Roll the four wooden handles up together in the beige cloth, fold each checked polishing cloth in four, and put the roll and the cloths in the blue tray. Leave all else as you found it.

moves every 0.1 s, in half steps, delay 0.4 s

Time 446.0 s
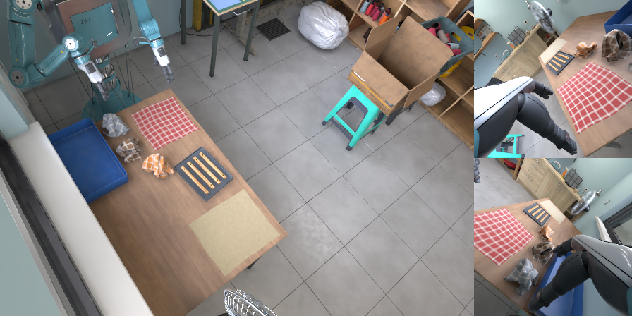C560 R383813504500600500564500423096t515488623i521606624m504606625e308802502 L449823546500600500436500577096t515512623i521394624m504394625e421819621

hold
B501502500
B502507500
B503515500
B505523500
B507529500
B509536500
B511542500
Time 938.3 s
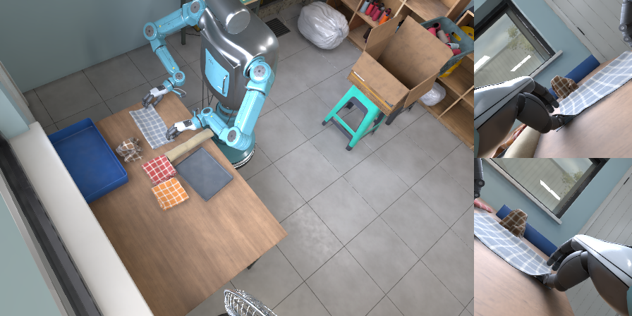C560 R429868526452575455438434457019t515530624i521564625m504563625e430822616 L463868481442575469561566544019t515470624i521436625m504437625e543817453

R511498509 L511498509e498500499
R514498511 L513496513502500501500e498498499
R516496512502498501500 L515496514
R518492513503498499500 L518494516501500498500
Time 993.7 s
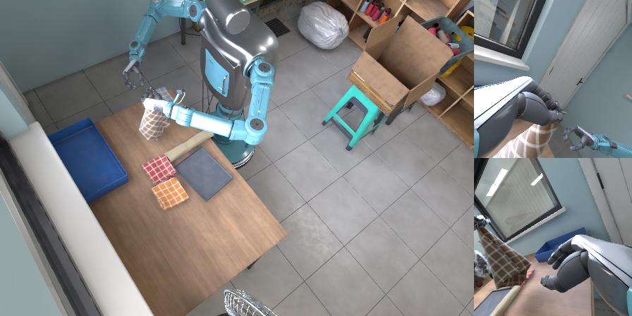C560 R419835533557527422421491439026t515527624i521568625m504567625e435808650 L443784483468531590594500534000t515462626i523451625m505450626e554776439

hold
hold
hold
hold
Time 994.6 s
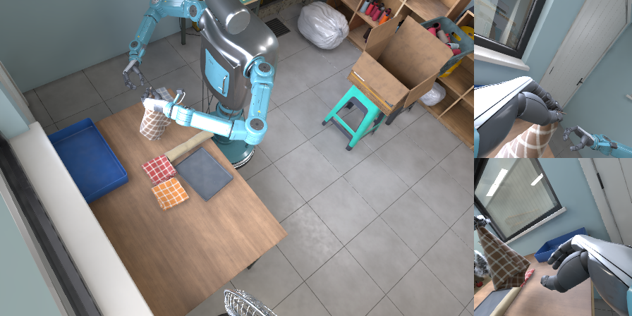C560 R419835533557527422421491439026t515527624i521568625m504567625e435808650 L443784483468531590594500534000t515462626i523451625m505450626e553776439

hold
hold
R500500484502494497500t500501500m500499500
R503498464503486495500t500502500
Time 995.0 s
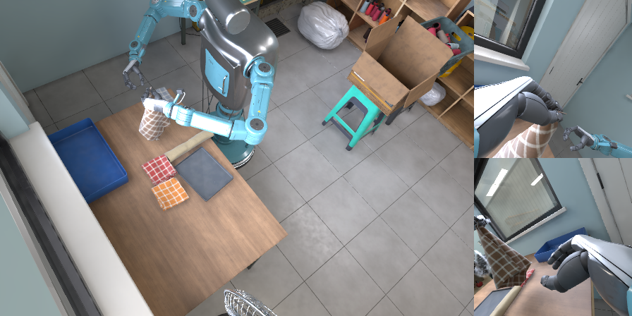C560 R419835533557527422421491439026t515527624i521568625m504567625e435808650 L443784483468531590594500534000t515462626i523451625m505450626e553776439

R504496451504480493500t501508498i500496499m500498499
R507498446505478491500t500501500i501500500m500501500
R511498439506474490500t500506499i500497500m500498500e457482425
R515496432508472491500t499497501i500501501m500500501e455474412
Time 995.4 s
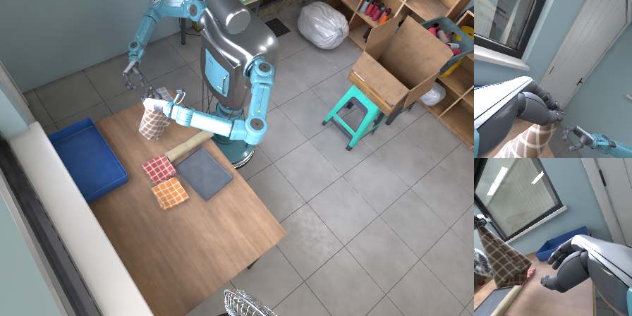C560 R419835530561527426424493435025t515527624i521568625m504566625e432807646 L443784483468531590594500534000t515462626i523451625m505450626e553776439

R517496429508472491500t500501500i500499500m500499500e461472406
R522498429509474489500t500496501e467474403
R523496435509476489500i500499500e476472408
R524496442511478490500e485472414
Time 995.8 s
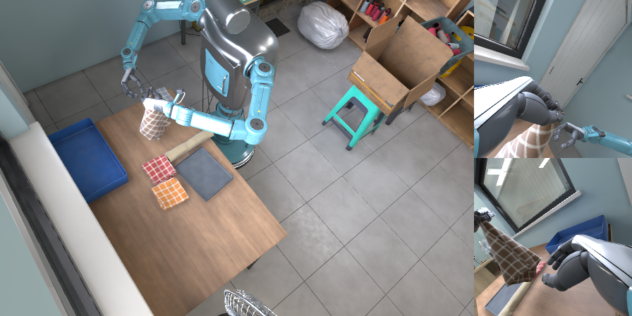C560 R422834517576525440438501422018t515532624i521566625m504565625e423804630 L443784483468531590594500534000t515462626i523451625m505450626e553776439

R522496448510482492500e493476423
R519498458506486494500e499486436
R510500476504492498500
R504500493
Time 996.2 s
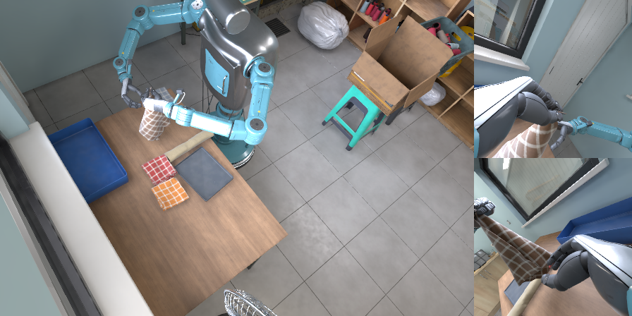C560 R428834504588521457454511412021t515529624i521565625m504565625e418799610 L443784483468531590594500534000t515462626i523451625m505450626e553776439

R500500500500500500500
R500500500
hold
hold
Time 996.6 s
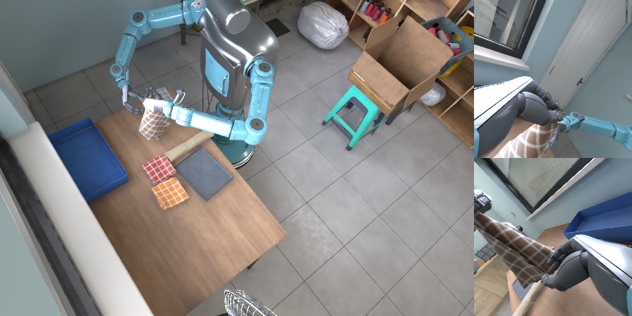C560 R430833498591520464461515409021t515528625i521565625m504565625e418797601 L443784483468531590594500534000t515462626i523451625m505450626e553776439

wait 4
R505500496
R508500491
R512502488
R512502488
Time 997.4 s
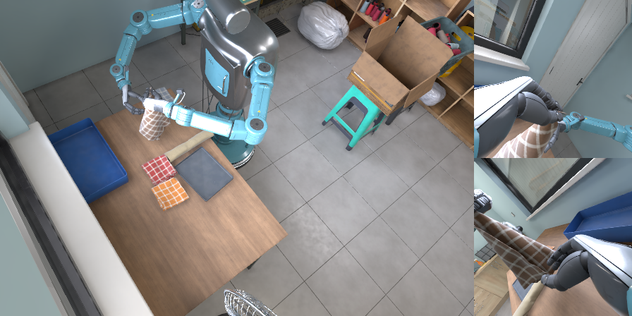C560 R430833498591520464461515409021t515528625i521565625m504565625e418797601 L443784483468531590594500534000t515462626i523451625m505450626e553776439

R514502488e499494490
R516502489e499492490
R517502491e500496496
R518502494
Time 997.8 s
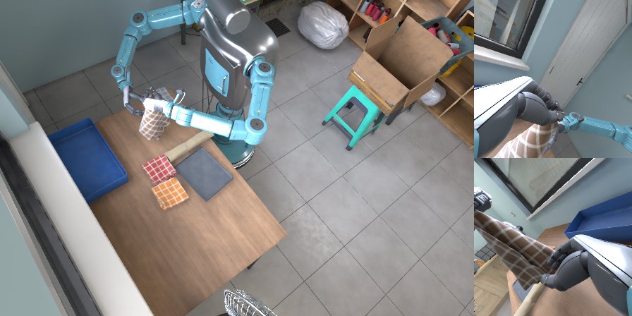C560 R432834496591520464461515409021t515528625i521565625m504565625e418797600 L443784483468531590594500534000t515462626i523451625m505450626e553776439

R516504496
R515502498
hold
hold
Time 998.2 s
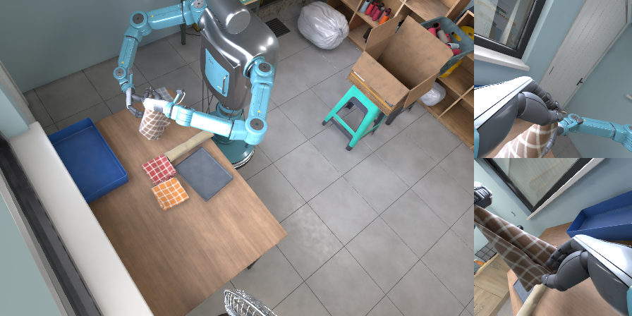C560 R436834494591520464461515409021t515528625i521565625m504565625e418796598 L443784483468531590594500534000t515462626i523451625m505450626e553776439

hold
hold
hold
hold
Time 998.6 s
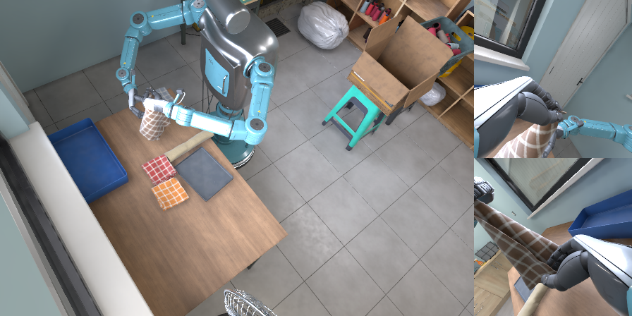C560 R438834494591520464461515409021t515528625i521565625m504565625e418797599 L443784483468531590594500534000t515462626i523451625m505450626e553776439

hold
Rt500505500i500496500m500496500
hold
Rt500506500i500496500m500496500
Rt500505500i500496500m500496500
Rt500505500i500496500m500496500
Rt500505500i500495500m500496500
Rt500505500i500495500m500496500
Rt500505500i500495500m500496500
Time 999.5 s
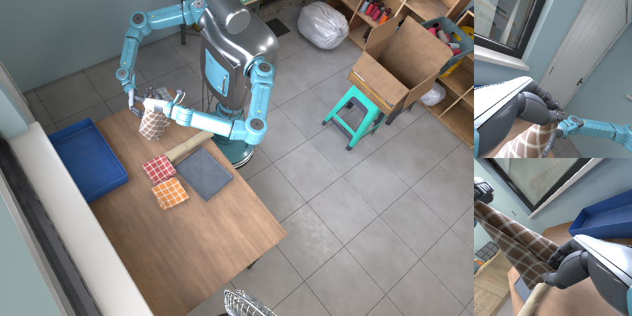C560 R438834494591520464461515409010t515535625i521560625m504560625e418797599 L443784483468531590594500534000t515462626i523451625m505450626e553776439

Rt500506500i500495500m500495500
Rt500506499i500494499m500495500
Rt500507499i500493499m500495500
Rt500503499i500496499m500495500
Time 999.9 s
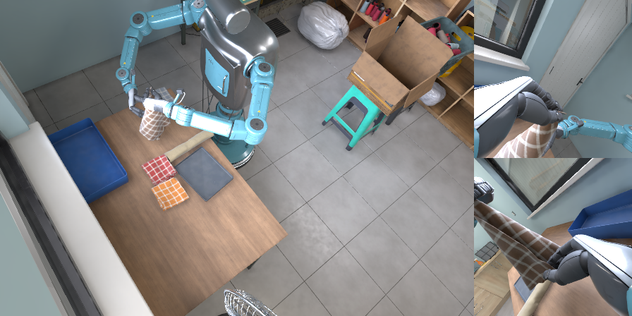C560 R438834494591520464461515409001t515540625i521555625m504556625e418797599 L443784483468531590594500534000t515462626i523451625m505450626e553776439

Rt500506498i499495498m500499499
Rt501515495i499490496m500496498
Rt502522492i498485494m501495497
Rt502524490i498483493m501493496
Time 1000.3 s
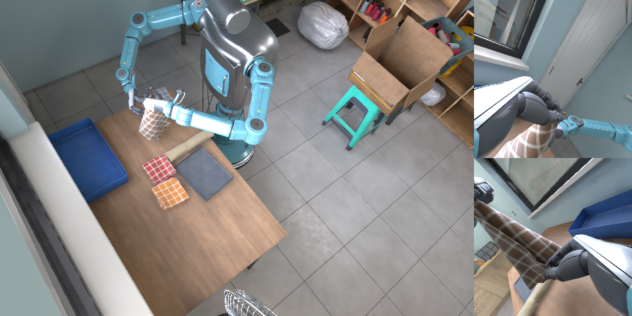C560 R438834494591520464461515409000t515540626i522553626m504551626e418797599 L443784483468531590594500534000t515462626i523451625m505450626e553776439

Rt502523491
hold
hold
hold
